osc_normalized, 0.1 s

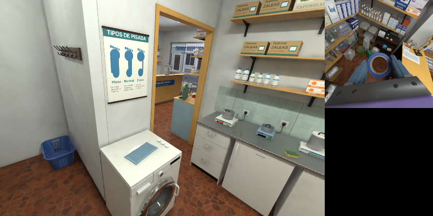R 463 -126 452, 54 -64 -55, -50 -77 40, 66. Base. Camera -1758 3606 857, -27 -89 -36, -96 26 7

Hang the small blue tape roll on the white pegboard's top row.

[0.000, 0.000, 0.000, 0.000, 0.000, 0.000, -0.31, -0.143, 0.014, 0.048]
